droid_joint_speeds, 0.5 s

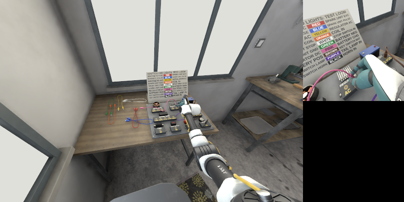R joints 32 22 61 22 -35 59, 670 -410 72, 61 46 -65, 60 -80 0, 0, tips 13 36 125, 16 57 126, 7 45 63, -10 43 56, -22 42 51. Torso joints 372. Base. Camera 77 -10 666, 74 -20 -64, -25 -97 1

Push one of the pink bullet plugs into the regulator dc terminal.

[0.00, -0.01, -0.03, 0.00, 0.03, -0.01, 1.00, 0.000, -0.005, 0.000, 0.000, 0.003, 0.001, 0.000, 0.000, 0.000, 0.000, 0.001, 0.002, -0.001, 0.000, 0.002, 0.000, 0.000, 0.000, 0.000]
